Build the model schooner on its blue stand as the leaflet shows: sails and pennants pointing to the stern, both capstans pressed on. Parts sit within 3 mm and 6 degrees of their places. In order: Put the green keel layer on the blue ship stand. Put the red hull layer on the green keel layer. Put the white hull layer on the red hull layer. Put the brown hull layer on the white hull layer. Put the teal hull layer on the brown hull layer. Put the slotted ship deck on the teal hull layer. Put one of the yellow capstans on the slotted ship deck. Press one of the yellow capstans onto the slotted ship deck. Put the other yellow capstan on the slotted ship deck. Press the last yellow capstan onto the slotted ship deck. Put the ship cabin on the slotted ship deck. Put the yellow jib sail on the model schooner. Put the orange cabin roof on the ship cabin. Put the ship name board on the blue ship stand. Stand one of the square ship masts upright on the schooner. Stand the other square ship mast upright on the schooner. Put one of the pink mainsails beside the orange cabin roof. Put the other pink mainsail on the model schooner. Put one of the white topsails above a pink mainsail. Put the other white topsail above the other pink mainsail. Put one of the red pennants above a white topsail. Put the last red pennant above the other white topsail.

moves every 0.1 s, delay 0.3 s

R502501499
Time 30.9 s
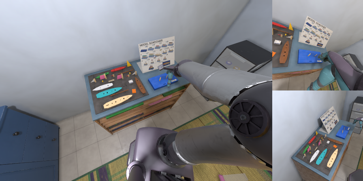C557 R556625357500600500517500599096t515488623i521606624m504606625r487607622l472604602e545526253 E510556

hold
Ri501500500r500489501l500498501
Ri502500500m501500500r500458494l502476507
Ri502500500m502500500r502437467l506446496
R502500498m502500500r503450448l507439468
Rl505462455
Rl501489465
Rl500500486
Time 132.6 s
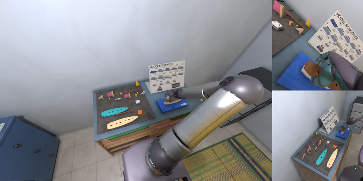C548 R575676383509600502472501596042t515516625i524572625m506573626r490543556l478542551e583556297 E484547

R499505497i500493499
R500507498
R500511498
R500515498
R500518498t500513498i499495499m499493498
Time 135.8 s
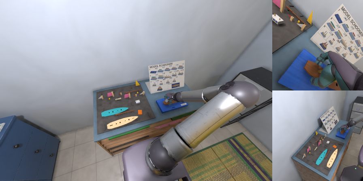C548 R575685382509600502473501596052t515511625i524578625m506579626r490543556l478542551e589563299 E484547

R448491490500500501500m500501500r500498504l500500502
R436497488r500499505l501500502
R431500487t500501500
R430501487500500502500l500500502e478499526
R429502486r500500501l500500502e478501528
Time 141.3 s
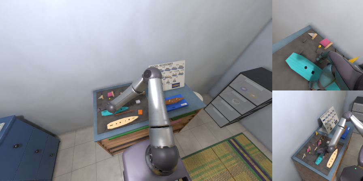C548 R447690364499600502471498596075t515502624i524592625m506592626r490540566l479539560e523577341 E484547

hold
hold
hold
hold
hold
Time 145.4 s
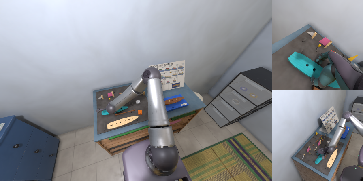C548 R447694363500600502474498596058t515512624i524585626m506585625r490540565l479539559e521580343 E484547

R501501499
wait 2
Rt500510500i500490500m500495501
hold
Rt500504500i500496500m500495500
Rt500498500m500495500
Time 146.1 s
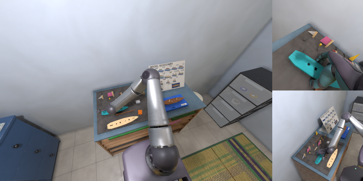C548 R447695363500600502474498596066t515506624i524587626m506587625r490540566l479539560e521581343 E484547

Rt501505499i500496499m500497499
Rt502518498i499490499m500493499r500501498l500500498
Rt502530494i499485498m500488497r500500497l501500497
Rt502530493i499484497m500486496r500500497
R502494499i499482497m499485496r500500497l501501497
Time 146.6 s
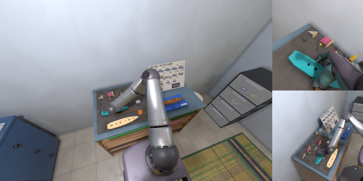C548 R447695363500600502474498596052t515513624i524580625m506580625r490540566l479539559e521581343 E484547

R503484499t502525495i498484498m499487497r500500497
R514477501t502521496i498487498m499490498r500500497l500500498
R533477504t501517498i499489499m500492499r500500497l500500498e530480492
R552481507t501513498i500492499m500494499l500500498e544479490
R564485509500499500500t501510499i500493499m500496499r500501497l500501498e553480488
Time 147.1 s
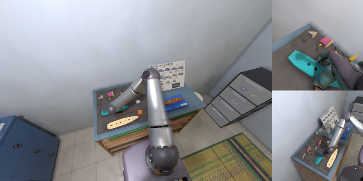C548 R448693363500600502473498596049t515514624i524579625m506579625r490540561l479540555e522578342 E484547

R570488509t501509499i499494499m500497499l500501498e555481484
R572490509m500496499e554482481
R573491509t501513499i499493499m500495499r499501499l500501499e552483478
R573491509t501517498i499491499m500493499e550483475
R573491509t501518497i499490499m500492498r500502499e547484472
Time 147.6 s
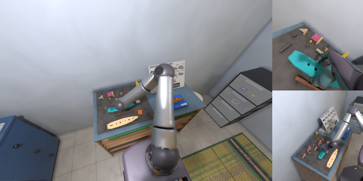C548 R468685367499600502473498596051t514513624i524579625m506579625r490541557l478541552e542568336 E484547

R572491509e543485470
R572491509t502517498e539486468
R572491509499499500500m500493499e535487468
R573491509t501516498i500491499e531489468
R573491509e527490469
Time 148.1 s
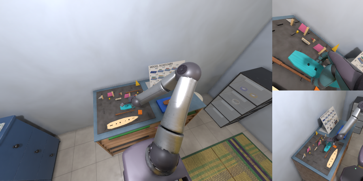C548 R493682371499600502473498596050t514514624i523579625m506579625r490543556l478542551e558562326 E484547

R573491509t501515498e522492471
R572491509i499492499m499494498e517493474
R572491509t501514498e513494478
R572491509501500500500m500494499e510495482
R572491509
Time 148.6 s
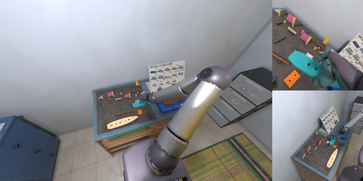C548 R524678376499600501472499596050t515513624i524578625m507579625r490543556l478542551e575555307 E484547

R572491508t501516498i499491499
R572491508500499500500
R572491508m499493498e503502499
R572491509e503504503
R571490509t502515498
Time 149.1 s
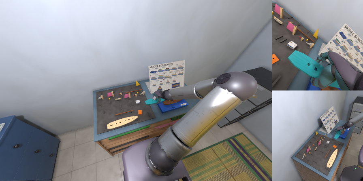C548 R552674380499600502472498596050t514513624i524578625m507579625r490543556l478542551e581554297 E484547

R566494508
R556501506
R541509504
R524514502t501517498m500494499
R510515500
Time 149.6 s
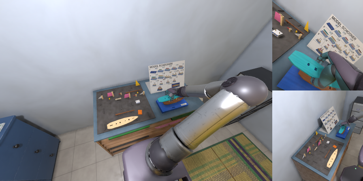C548 R579671384499600502471498596050t515513624i524578625m506578625r490543556l478542551e585556295 E484547

R503512499
R500508498
R500505498
Rt500516498
hold
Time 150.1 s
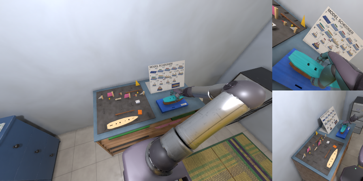C548 R588675386499600501471498596050t515513624i524579625m506579625r490543556l478542551e589561296 E484547

hold
hold
hold
hold
R497500498
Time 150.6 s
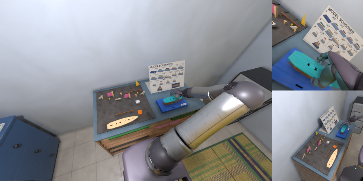C548 R588676386499600501471498596050t514513624i524578625m506579625r490543556l478542551e589561296 E484547

Rt501515499
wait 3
R498501498501500499500
R498502498502501498500
R498504498t502515498i500492499m500494499
R498506498
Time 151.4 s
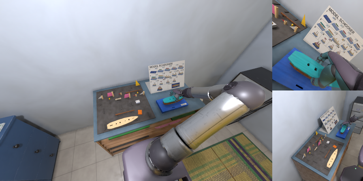C548 R587676385499600501471498596050t514513625i524578625m506579625r490543556l478542551e589561296 E484547

R499509498
R499511498i499492499
R500513498
R500515498
R499515498
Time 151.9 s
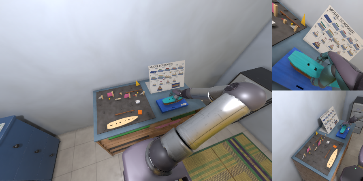C548 R587678386501600503472497596050t514513625i524578625m506579625r490543556l478542551e591563296 E484547

R498512498
R498508498
hold
hold
hold
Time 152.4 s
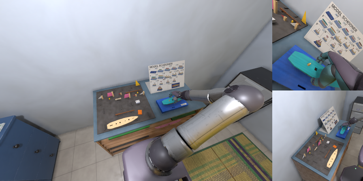C548 R587683385501600503472497596050t514513625i524578625m506579625r490543556l478542551e593567296 E484547

hold
R499500499t501507499i500496499m500497499
R499499499t501500500i500499500m500499500
R499498498t500498500i500502500m500502500
R499495498t500496500i500504500m500505500
R497487497t501492500i500510500m500510500r500499502l500499501
R492480495t501493500m500508500r500500504l500500503
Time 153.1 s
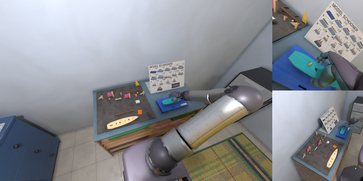C548 R587684386501600503472497596053t514511624i524579625m506580626r490543556l478542551e593567297 E484547

R474482488t501496500i500505500m500504500r500499503l500499503
R455488480t501500500r500498506l501498506
R440496473
R433499469r499500503l500500503
R431501468r500500502l500500502
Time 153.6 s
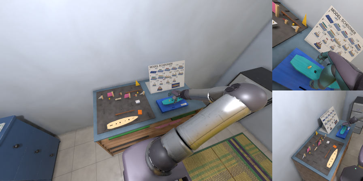C548 R580678383501600503472497596069t515504624i524589625m506589626r490541560l478540555e590561294 E484547

R430502468500499499500r500500502
R429502468e494501513
R429502468e494504518
R429502467r500500501e493506524
R430502467501499500500e490507531
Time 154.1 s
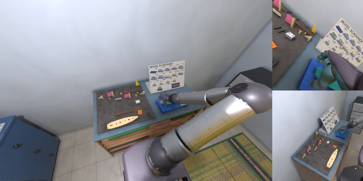C548 R554678372502600503471497596068t515505624i524589625m506589626r490541565l478539559e588558292 E484547

R430502468e486508539
R430502468e481510546
R430502468e475512552
R431502468500499499500e469515557
R431501468e461517561
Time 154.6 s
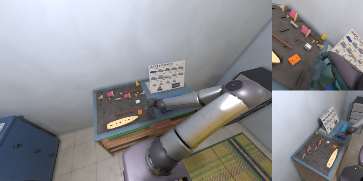C548 R526678360502600504470497595068t515505624i524589625m506589626r490541566l478539559e586560300 E484547

R431502468e452519564
R430501468e443520563
R430502468e435522560
R430502468500499499500e428523555
R432503469e424525548
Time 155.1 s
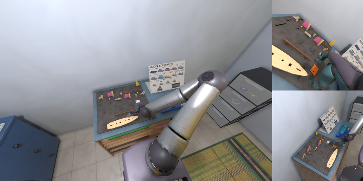C548 R499679348503600504470497595068t515505624i524589625m506589626r490541566l478539559e572566321 E484547

R439508472e428528540
R450515476e437530533
R468519484e455529523
R484519491e474524515
R494515496501500500500e488518510
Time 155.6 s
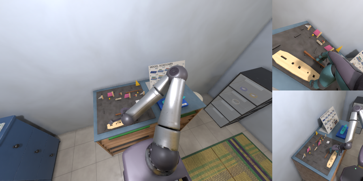C548 R474680337504600504469497595068t515505624i524589625m506589626r490541566l478539559e545575339 E484547

R499511498
hold
R501505499
hold
R501502499
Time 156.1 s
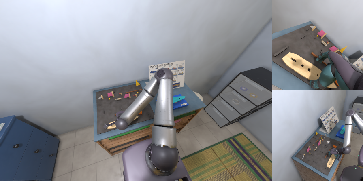C548 R470686335504600505469496595068t515505624i524589625m506589626r490541566l478539559e537581344 E484547

hold
hold
hold
hold
R502501499
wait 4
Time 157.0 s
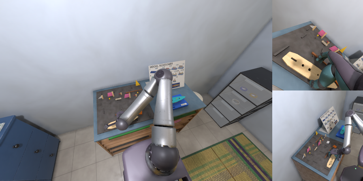C548 R470687335504600505469496595068t515505624i524589625m506589626r490541566l478539559e537582344 E484547

R500508499
R500515500499500500500
R500520500
R500521499
R501518499
R501514499
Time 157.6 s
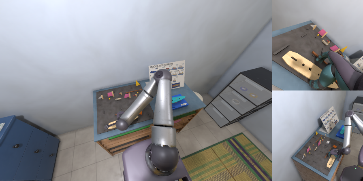C548 R470690336504600505469497595068t515505624i524589625m506589626r490541566l478539559e536584345 E484547

hold
hold
R501502498
hold
hold
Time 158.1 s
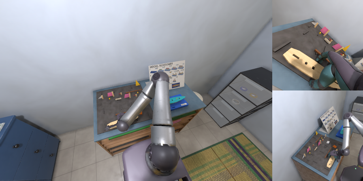C548 R470695336504600504469497595068t515505624i524589625m506589626r490541566l478539559e535588347 E484547

Rt500510500i500495500m500490500
hold
Rt500504500i500495500m500495500
Rt500498500i500495500m500501499
Ri500495500
Rt500505500i500498500m500496499
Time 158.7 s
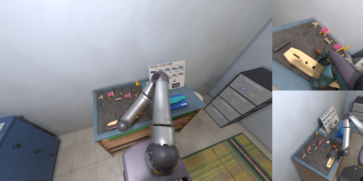C548 R470695336504600504469497595056t515513625i524584625m506583626r490541566l478539559e535588347 E484547

Rt501519498i499493500m500490499r500500498l501500498
Rt502530494i499488498m500485497r500500497
R501495499t502530493i499484498m500484497l501500497e506498499
R501485499t502530493i499481497m500483496r500500497e510489495
R511476504t502526495i498483498m499484497r500500497l500500498e524477489
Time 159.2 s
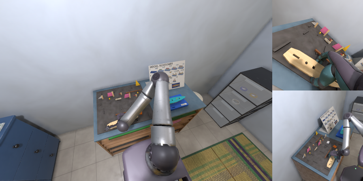C548 R470695336504600504469497595052t515515624i524582625m506582625r490541564l479539558e535588347 E484547

R528472511t502523495i499487498m499487497r500500497l500500498e543466480
R546472518t501519497i499490499m499490498r500500497l500501498e562460470
R558475522t501515498i499493499m500492499r500500497l501501498e572458460
R563478524500500501500t501512498i499494499m500494499l500501498e573459450
R565480525t501511499i500495500m500495500r500501498l500501498e568461443
